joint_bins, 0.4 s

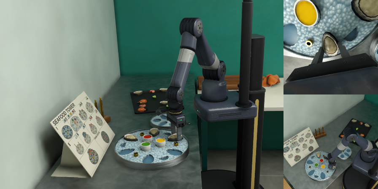R joints -46 47 99 0 34 29, 344 292 49, 0 0 -100, 29 -96 0, 49. Torso joints 543. Base. Camera 588 1719 761, -6 -95 -32, -99 8 -7

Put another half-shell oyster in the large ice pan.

128 131 127 128 126 129 142 128 128 128 128
